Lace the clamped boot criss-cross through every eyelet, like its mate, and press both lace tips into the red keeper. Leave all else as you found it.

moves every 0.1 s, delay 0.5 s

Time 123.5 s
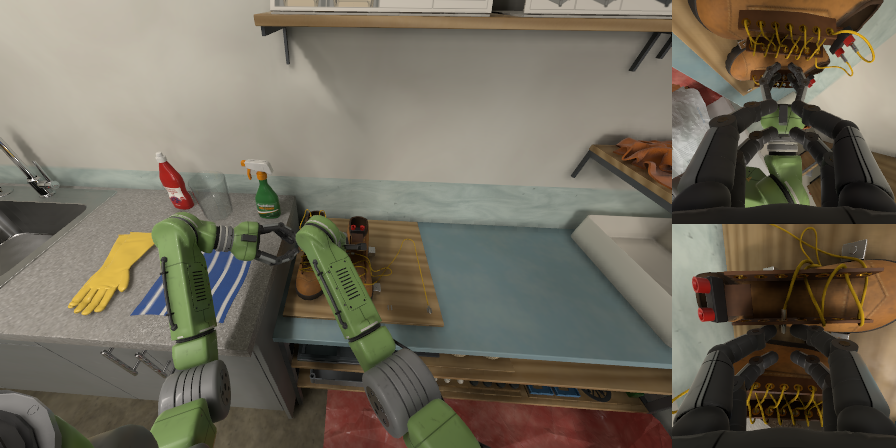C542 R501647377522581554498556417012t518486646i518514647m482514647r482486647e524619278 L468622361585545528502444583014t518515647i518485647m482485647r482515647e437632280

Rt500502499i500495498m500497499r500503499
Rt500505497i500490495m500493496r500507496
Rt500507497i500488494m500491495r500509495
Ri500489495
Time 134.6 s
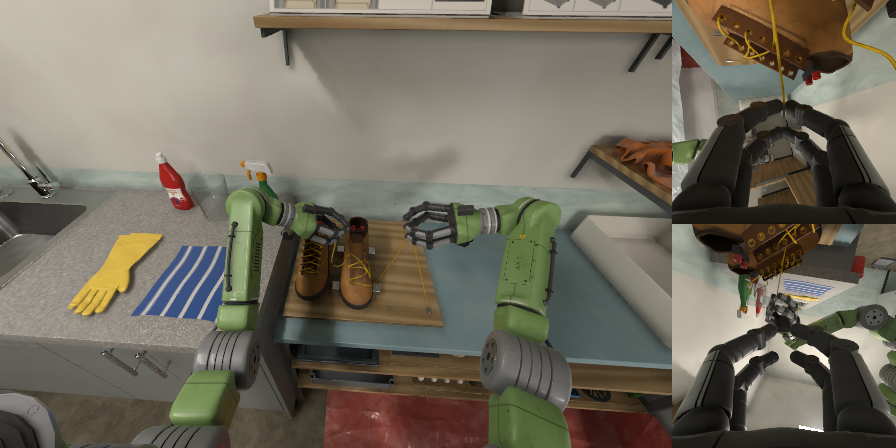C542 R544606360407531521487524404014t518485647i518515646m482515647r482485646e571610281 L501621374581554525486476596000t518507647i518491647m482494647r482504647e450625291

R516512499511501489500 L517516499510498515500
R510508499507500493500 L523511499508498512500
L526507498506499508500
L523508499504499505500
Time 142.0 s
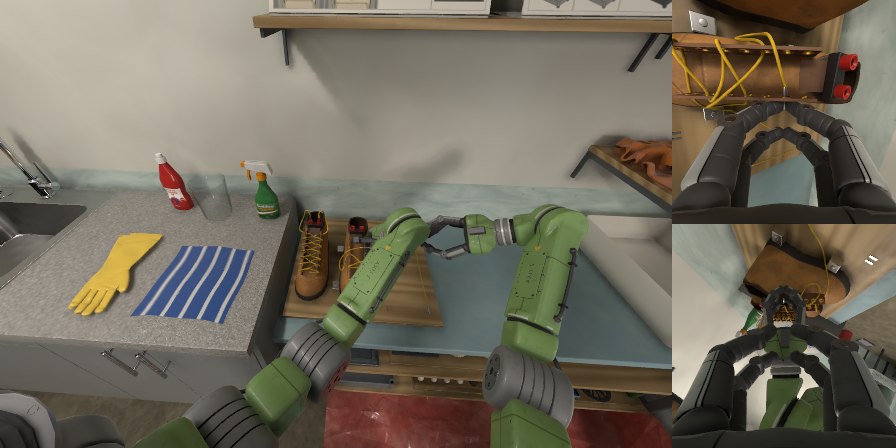C542 R556616361421550535498556417014t518485647i518515646m482515647r482485646e572616277 L527644380489582556502444583001t518509646i518492646m482493646r482505646e488618289

L504497497499503495500
L504496497499502494500
L502493495497502492500
L501489493495502489500
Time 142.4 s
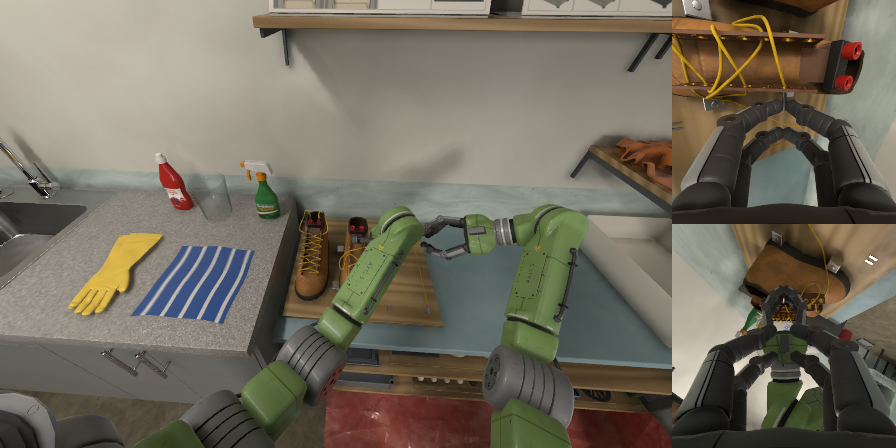C542 R556616361421550535498556417014t518485647i518515646m482515647r482485646e572616277 L530643379502583556502444583001t518508646i518492646m482493646r482505646e486620288

L499485492494501486500
L498485491493501484500
L497485492493502483500
L497486492492502483500
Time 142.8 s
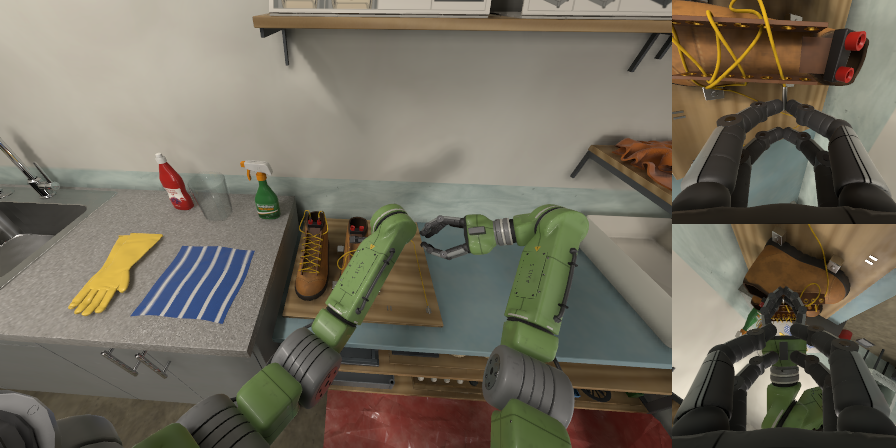C542 R556616361421550535498556417014t518485647i518515646m482515647r482485646e572616277 L531641378510584554500446584001t518508646i518492646m482493646r482505646e484620288

R500499499498500503500 L497487492492502482500
R497497499493500508500 L496488493492502482500
R494495499488500511500 L494489494492502483500
R493495500487499513500 L493489495492502483500
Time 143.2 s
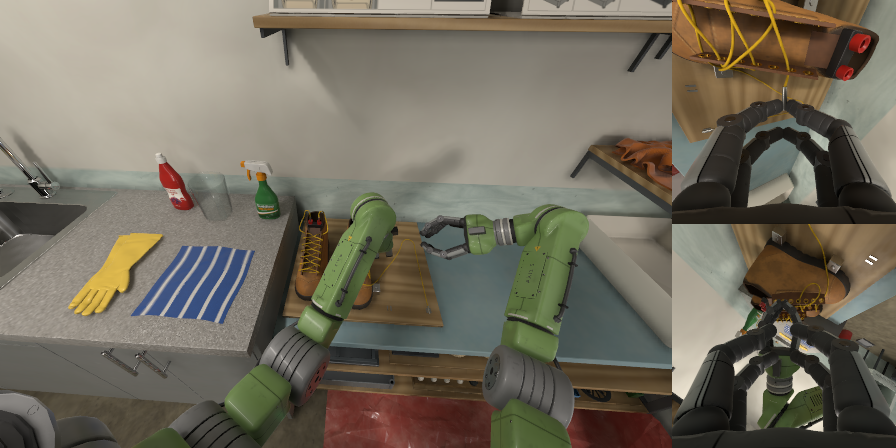C542 R556616361421550535498556417014t518485647i518515646m482515647r482485646e572616277 L530634374530584545490455589001t518508646i518492646m482493646r482505646e478620289

R493495500488499513500 L493491495492502483500
R493495499488499513500 L493491495493502483500
R493494498487499513500 L493492495493502483500
R493494499487499513500 L493492495493502483500
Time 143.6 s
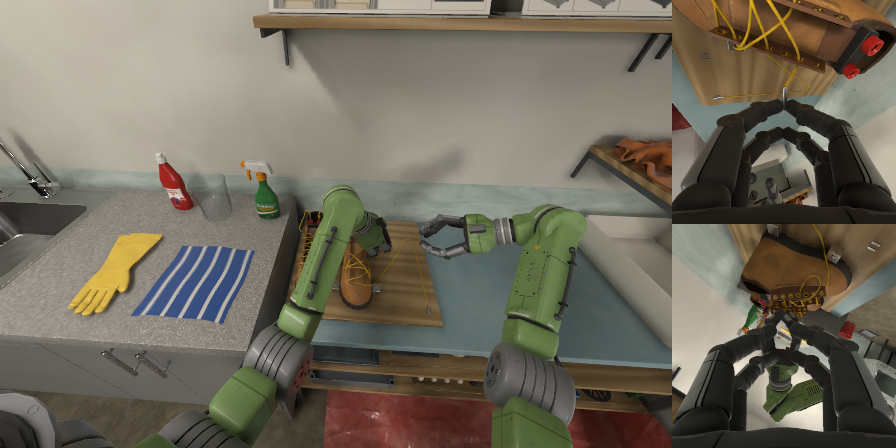C542 R554615361416545530493547412014t518485647i518515646m482515647r482485646e573614279 L529629371552578535483469594001t518508646i518492646m482493646r482505646e471621290

R493495499487499514500 L493492495492502482500
R494496499488499514500 L493492494492502482500
R494495499488500513500 L493492495493502483500
R493495499487500513500 L493493495493502483500
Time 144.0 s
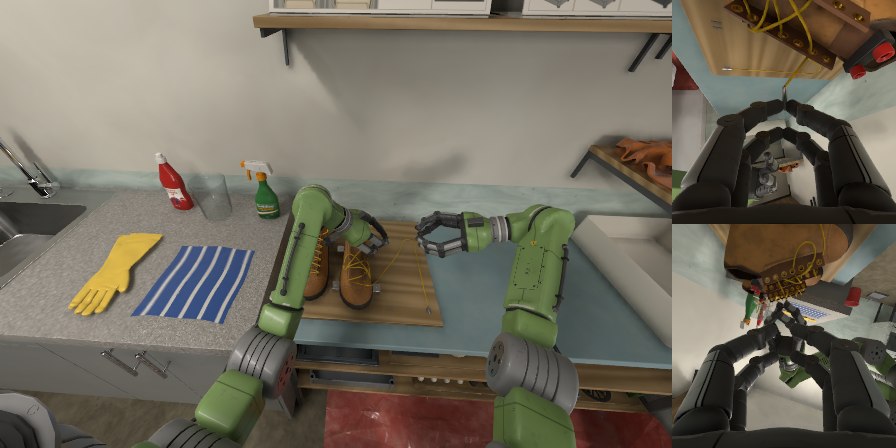C542 R551612361408533522487528405014t518485647i518515646m482515647r482485646e573611281 L526624369571566526479485597001t518508646i518492646m482493646r482505646e463622290

R492496498487499513500 L493492494493502483500
R491496498488499513500 L493491494493502483500
R488497499488499513500 L493492495493502483500
R485499498487499514500e490505497 L493493495492502482500e494505498
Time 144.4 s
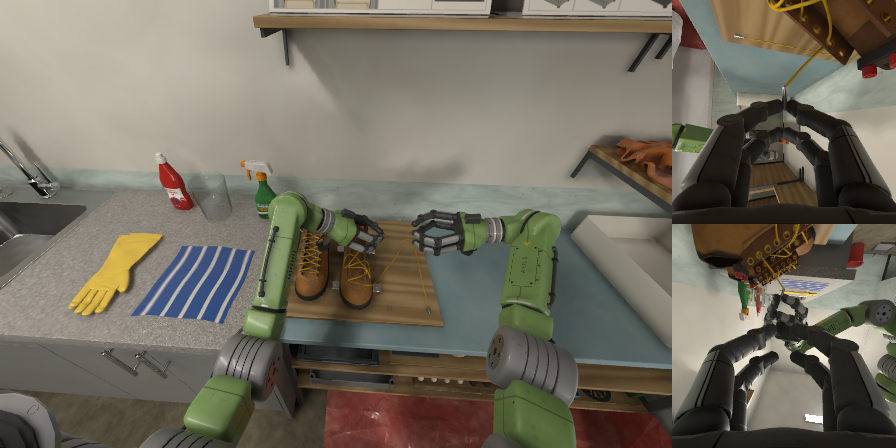C542 R547609361402516516485504401014t518485647i518515646m482515647r482485646e573610283 L522619367588545516480503598001t518508646i518492646m482493646r482505646e458625288

R483501498488499513500e488505495 L494493494493502483500e492510495
R481504497490500511500 L494492494493501483500
R480506497492500509500 L494492494493501483500
R480505497493499508500 L494492494493502482500
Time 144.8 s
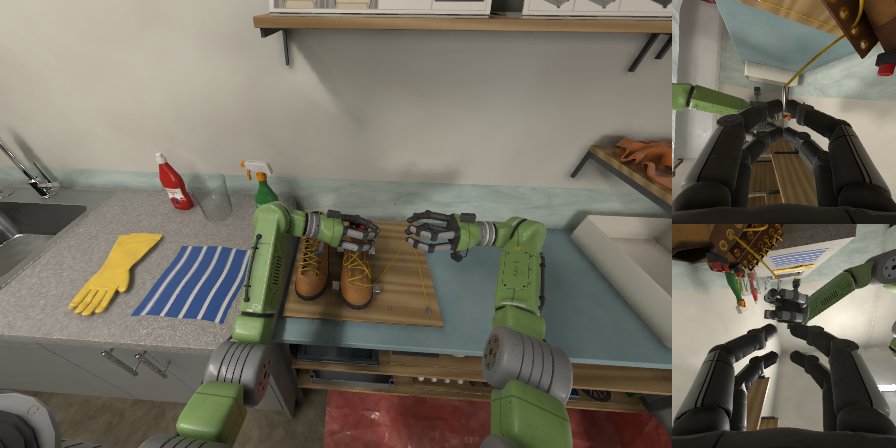C542 R542607360401501513487485402014t518485647i518515646m482515647r482485646e572611283 L520616365596526511485516597001t518508646i518492646m482493646r482505646e453627287

R480506497494499507500 L494493494493502482500
R481506497494500507500 L494493495493502483500
R487505497495500505500 L496494496494501487500
R494502498
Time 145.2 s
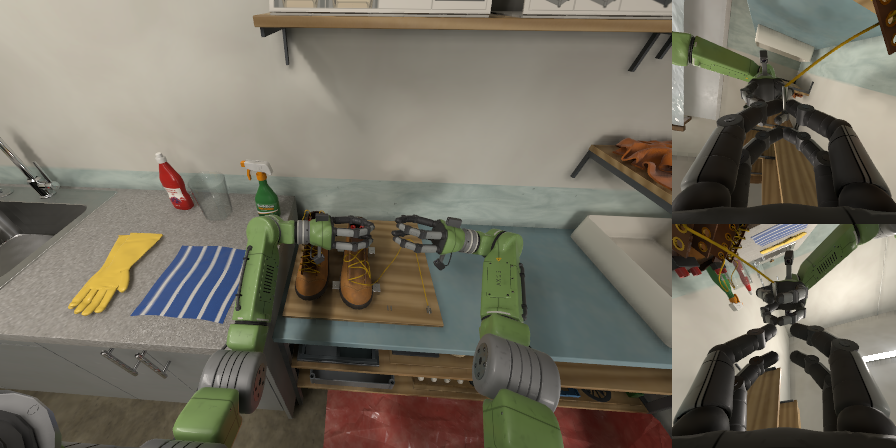C542 R534608360402487513491468406014t518485647i518515646m482515647r482485646e567614280 L516611363600503507492530595001t518508646i518492646m482493646r482505646e451631284

L501499498
hold
hold
hold
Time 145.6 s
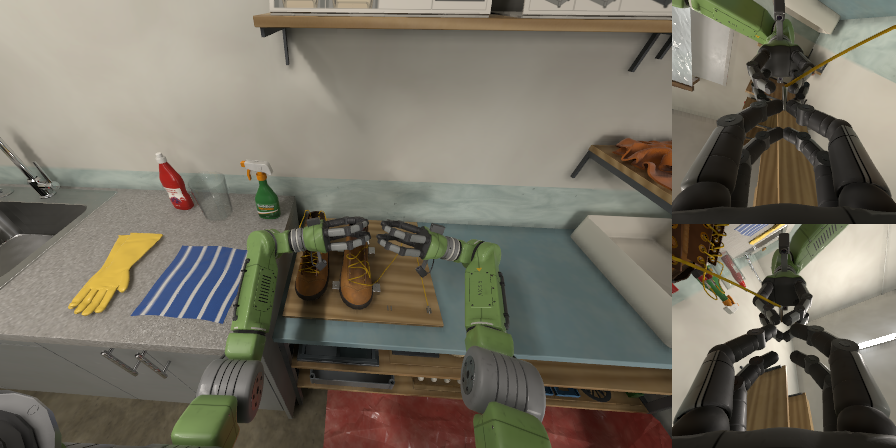C542 R526610359403479514496459409014t518485647i518515646m482515647r482485646e563618278 L514608361598480506503541591001t518508646i518492646m482493646r482505646e450634282

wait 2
R498502498
R494503498
R492503498
R492503498
R492503498
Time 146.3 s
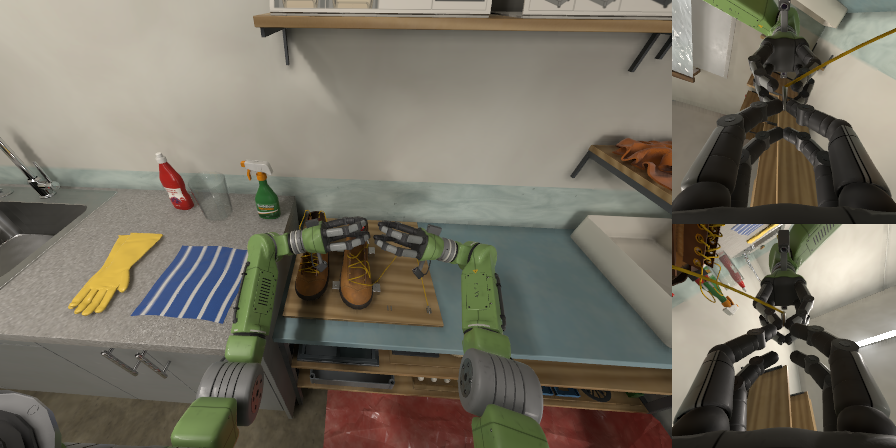C542 R525610359403479514496459409014t518485647i518515646m482515647r482485646e562618278 L513607361598479506503541591001t518508646i518492646m482493646r482505646e450634281

R493503498
hold
hold
hold
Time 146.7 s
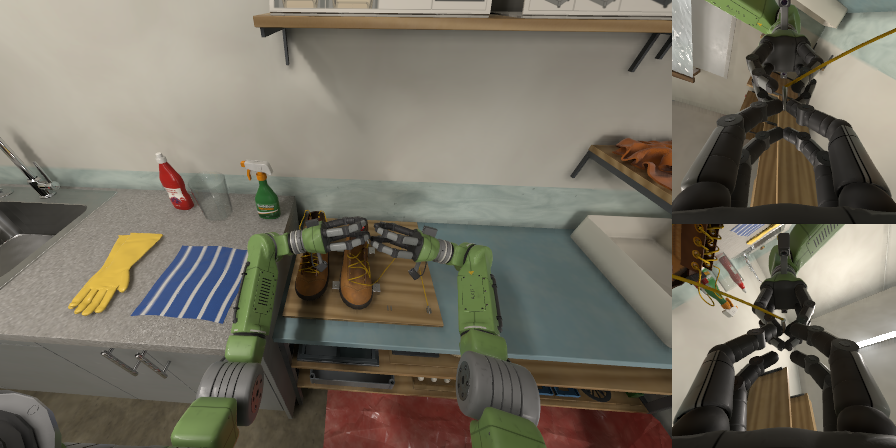C542 R522611359403479514496459409014t518485647i518515646m482515647r482485646e561619277 L513607361598479506503541591001t518508646i518492646m482493646r482505646e450634281

Rt500505500i500495500m500495500r500504500
hold
Rt500505500m500495500r500504500
Rt500505500i500495500m500495500r500504500
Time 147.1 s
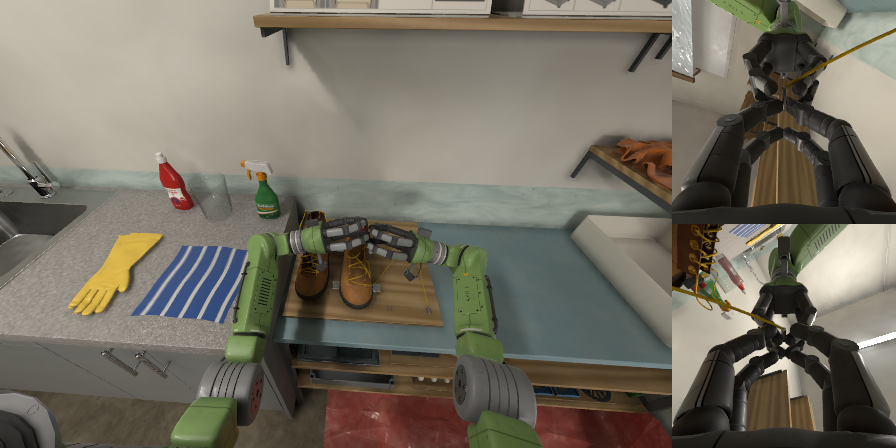C542 R520611359403479514496459409014t518485647i518515646m482515647r482485646e560619276 L513607361598479506503541591001t518508646i518492646m482493646r482505646e450634281

Rt500505500i500495500m500495500r500504500
Rt500500499i500499500m500495500r500504500
Rt500499499i500500499m500495500r500505500
Rm500494500r500505500
Rr500506500
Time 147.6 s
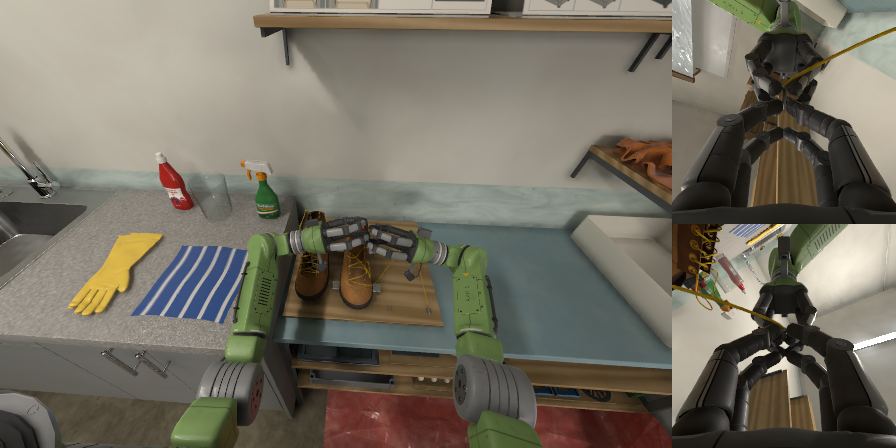C542 R520611359403479514496459409004t518490647i518510647m482509647r482490646e560619276 L513607361598479506503541591001t518508646i518492646m482493646r482505646e450634281

Rm500494499r500507499
Rt500502499i500497499m500494497r500505497 Lt500492497i500509497
Rt500505498i500492497m500488494r500510495
Rt500506498i500491496m500487493r500511494
